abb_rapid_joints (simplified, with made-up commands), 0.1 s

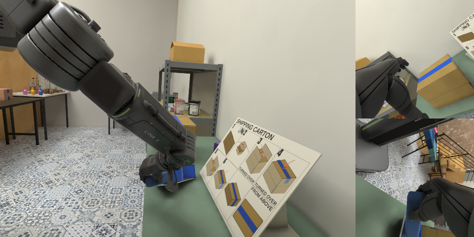R joints 14 55 -47 64 124 -62 -166, 384 -348 856, 47 29 -83, -53 85 0, 17, tips 4 26 105, 19 56 105, 5 57 104, -10 66 103, -23 69 92. L joints 61 54 -93 130 -3 -57 82, 483 96 1108, 41 -15 -90, -84 32 -44, 81, tips 13 31 89, 17 -110 89, 3 -111 91, -10 -111 87, -26 -105 70. Torso joints 921. Base. Camera 54 -776 1165, 68 71 -20, 73 -68 6
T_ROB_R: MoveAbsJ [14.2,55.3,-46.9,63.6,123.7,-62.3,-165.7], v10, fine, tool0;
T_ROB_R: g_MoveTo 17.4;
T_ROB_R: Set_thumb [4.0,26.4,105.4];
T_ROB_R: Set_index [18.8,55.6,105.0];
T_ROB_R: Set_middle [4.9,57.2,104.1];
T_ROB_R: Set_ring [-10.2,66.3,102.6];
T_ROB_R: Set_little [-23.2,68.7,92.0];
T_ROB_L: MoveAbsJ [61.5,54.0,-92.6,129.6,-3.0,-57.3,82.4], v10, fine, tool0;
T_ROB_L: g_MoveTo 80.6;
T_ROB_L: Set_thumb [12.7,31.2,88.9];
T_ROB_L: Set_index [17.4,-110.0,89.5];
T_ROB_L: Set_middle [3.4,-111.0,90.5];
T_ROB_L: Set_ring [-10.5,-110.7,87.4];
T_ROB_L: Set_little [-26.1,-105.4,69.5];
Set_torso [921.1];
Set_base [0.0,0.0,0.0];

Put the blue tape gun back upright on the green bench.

T_ROB_R: MoveAbsJ [17.8,50.7,-49.5,51.9,120.9,-66.8,-168.3], v500, fine, tool0;
T_ROB_R: g_MoveTo 2.5;
T_ROB_R: Set_thumb [16.0,51.6,97.9];
T_ROB_R: Set_index [18.0,43.8,101.2];
T_ROB_R: Set_middle [4.1,44.4,98.8];
T_ROB_R: Set_ring [-10.3,66.6,102.5];
T_ROB_R: Set_little [-23.2,68.5,92.0];
T_ROB_L: Set_thumb [12.5,31.2,88.8];
T_ROB_L: Set_middle [3.5,-111.0,90.4];
T_ROB_L: Set_ring [-10.6,-110.4,87.5];
T_ROB_L: Set_little [-26.3,-105.9,69.4];
